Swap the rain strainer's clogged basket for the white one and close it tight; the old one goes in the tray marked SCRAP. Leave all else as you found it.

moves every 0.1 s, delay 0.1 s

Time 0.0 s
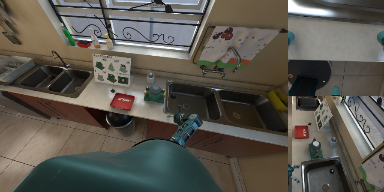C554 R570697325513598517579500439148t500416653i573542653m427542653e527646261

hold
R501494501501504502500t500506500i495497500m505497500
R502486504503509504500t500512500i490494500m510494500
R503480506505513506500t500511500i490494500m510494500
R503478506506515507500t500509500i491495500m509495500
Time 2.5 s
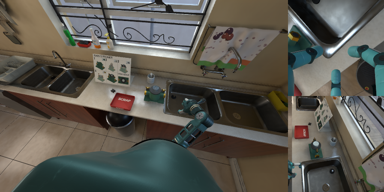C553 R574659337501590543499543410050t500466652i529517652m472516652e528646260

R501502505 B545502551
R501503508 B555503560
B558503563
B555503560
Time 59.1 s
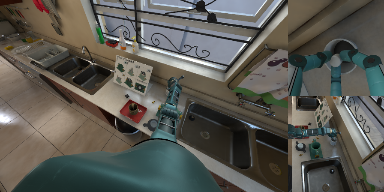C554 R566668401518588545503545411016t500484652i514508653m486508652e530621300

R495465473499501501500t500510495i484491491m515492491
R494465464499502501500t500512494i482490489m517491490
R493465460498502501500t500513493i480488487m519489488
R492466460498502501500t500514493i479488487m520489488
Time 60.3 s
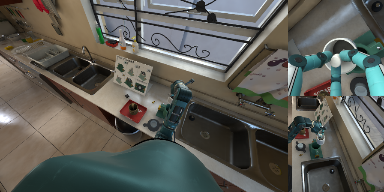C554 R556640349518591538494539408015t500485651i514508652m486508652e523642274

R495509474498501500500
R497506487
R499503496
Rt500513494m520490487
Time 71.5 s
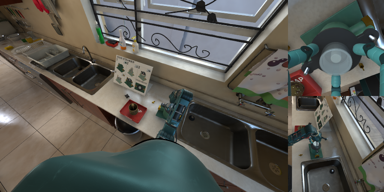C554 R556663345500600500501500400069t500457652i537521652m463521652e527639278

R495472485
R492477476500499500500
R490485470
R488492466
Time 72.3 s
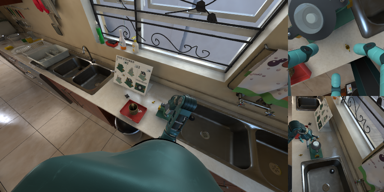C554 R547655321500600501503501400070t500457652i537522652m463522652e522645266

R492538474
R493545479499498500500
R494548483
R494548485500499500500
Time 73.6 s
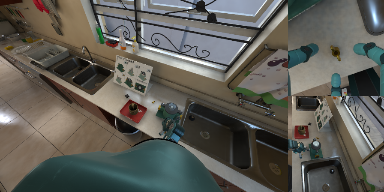C554 R542692306500600499508499400070t500457652i537522652m463522652e503651240

R500513501501501500500t500511500i491495500m509495500
R499516501t500511500i490494500m510494500
R499514500500501500500t500511500i490494500m510494500
R499509500t500511500i490494500m510494500
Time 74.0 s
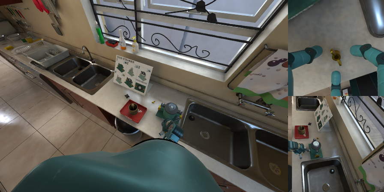C554 R542697307500600500507500400049t500468652i529517652m471517652e502651238

R500503500t500511500i490494500m510494500
Rt500511500i490494500m510494500
Rt500511500i490494500m510494500
Rt500503500i497498500m503498500
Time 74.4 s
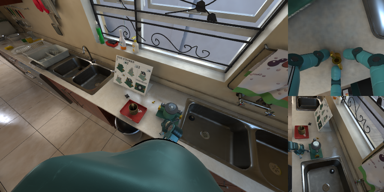C554 R542699307500600500506500400022t500482652i517510653m483510653e502651238

Rt500504498i494496497m506496497
Rt500508496i489493494m511494494
Rt500512494i484491490m515491491
Rm512493493
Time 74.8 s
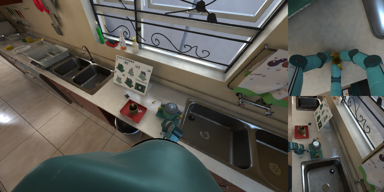C554 R542699307500600500506500400012t500486651i514508652m489507651e502651238

Ri484491491
R500498500
R501487501
R502474502
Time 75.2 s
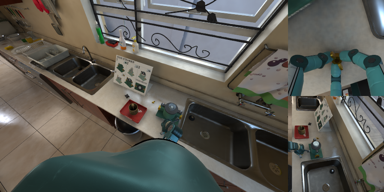C554 R542698307500600500506500400012t500487651i514508652m489507651e502651239

R506464506
R510458510500499501500
R513454514
R516453516500499500500
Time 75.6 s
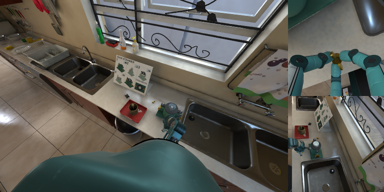C554 R545682310500600500507500400012t500487651i514508652m489507651e509651247

R519455519499498500500
R522458523i485490491m511494494
R527467528500499500500i485490491m511494494
R532476532500498500500i485490491m511494494
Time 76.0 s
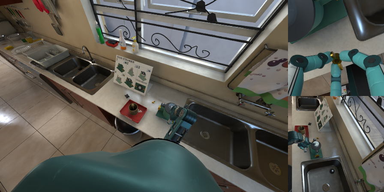C554 R553664318500600500509500400012t500487651i514508652m489507651e523646263

R534487534i485490491m511494494
R533495534500499500500i485489491m511494494
R527500528i485489491m511494494
R520500520501499499500i485489491m511495494
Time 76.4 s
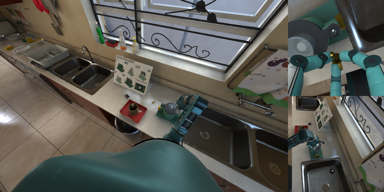C554 R567659332499600499511499401012t500487651i514508652m489507651e534638275

R510500510i485489491
Ri485489490m511495494
R500500500i485489490m511495494
Ri485489490m511495494
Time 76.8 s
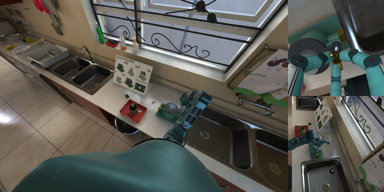C554 R571659336500600500512500401012t500487651i514508651m489507651e536637277

R500501500t501510495i485489491m511495494
R500507500501501499500t501510495i485489491m511495494
R500512500t501510495i485489490m511495494
R500512500t501510495i485488490m511495494
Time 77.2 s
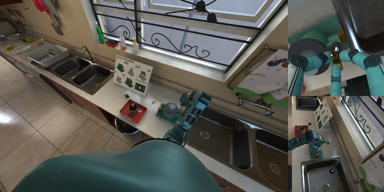C554 R571662336501600501511501401012t500487651i514508651m489507651e535638275

R500510500500500499500t501510495i485488490m511495494
R500509500t501510495i486488490m511495494
R500508500t501510495i485488491m511495495
R500505500t501510495i485488491m511495495
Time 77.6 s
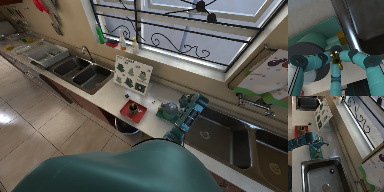C554 R571665336502600501511500401012t500487651i514508651m489507651e534639274

Rt501510495i485488490m511495494
Rt501510495i485488490m511495494
R500500500t501509495i485488490m511495494
Rt501507496i489491493m508496496
R500501500t500502499i496497498m503499499
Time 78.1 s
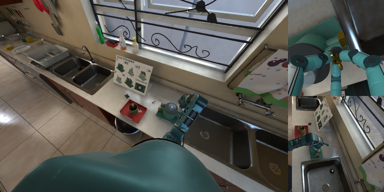C554 R571666336502600501511501401012t500487651i514508652m488507651e533639274

Rt500499500i501500500m499500500
Rt500499500m499501500
Rt500498500i501501500m498501500
Rt500498500i501501500m498501500
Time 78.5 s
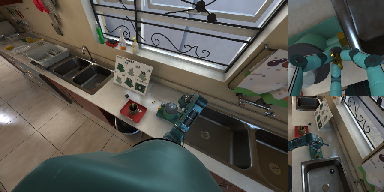C554 R571667336502600501511501401016t500485651i516509652m487508651e533639274

Rt500493500i505503499m494503500
Rt500487501i510506500m489507501
R500498500t500484501i512507500m486508501
R500490499502501500500t500489501
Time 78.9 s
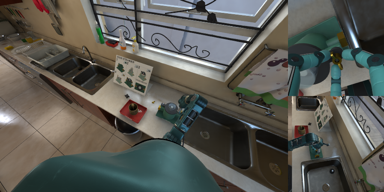C554 R571666336502600501511501401039t500472652i524514652m477513652e533639274

R500483498505501501500
R500487495510503502500m498501500
R500496493515504502500
R500503492518505502500
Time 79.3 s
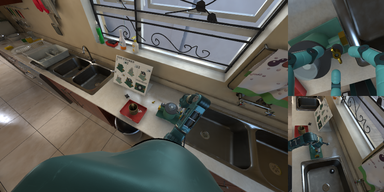C554 R571662334501599514507514401050t500467652i529517652m471517652e532641269

R501505492519505502500
R500505493518505502500
R500505494516505501500
R500503497510503501500
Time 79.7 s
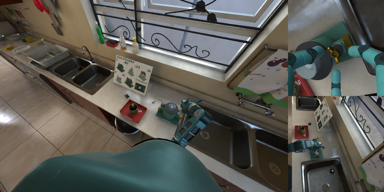C553 R571663333500593537500537407050t500467652i529517652m471517652e525647257

hold
hold
hold
R495506498
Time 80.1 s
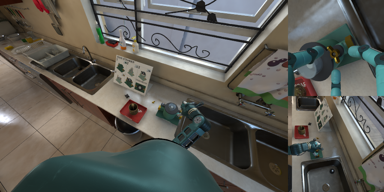C554 R572664332500591542498542409050t500467652i529517652m471517652e524648256

R491512497
R492516497
R498515498
R505510499
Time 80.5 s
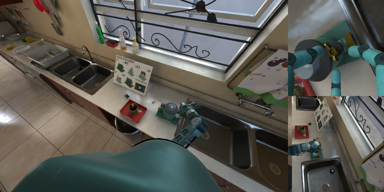C554 R569669331500591542498542409050t500467652i529517652m471517652e521649253

R511504500
R514501499
R514500497500500499500
R512500493
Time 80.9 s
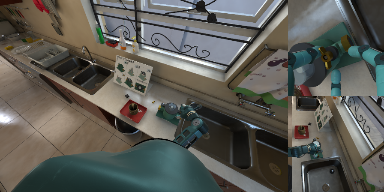C554 R574670331500591542499542409051t500466653i529517652m471517652e523648254

R510500491
R506500489
R502499488t500503499
R497500488
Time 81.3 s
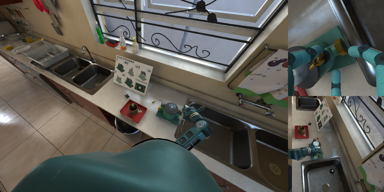C554 R576671327501591542499542409052t500464653i529517652m471517652e523648253

R493500489t500504499
R489500492t500505499
R486500495
R483500499t500504499
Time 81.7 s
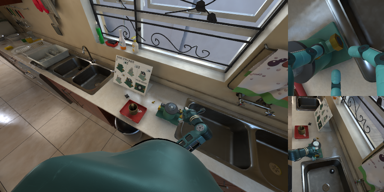C554 R573670324502591542498542409049t500468652i529517652m471517652e519649250

R482500502
R485500507t500501500
R489500510t500498501
R494500511t500496501
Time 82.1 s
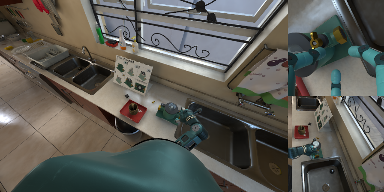C553 R568671326501591542498542409047t500471651i529517652m471517652e517650250

R499500512t500495501
R503500512t500494501
R506500511t500493502
R510500509t500493502
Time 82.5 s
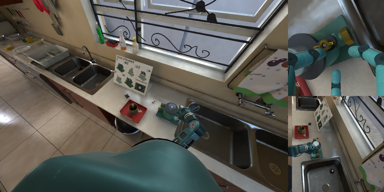C553 R568671330500591542499542409049t500469652i529517652m471517652e519649252

R514500505
R516500501t500495501
R516500497
R513500494t500499500
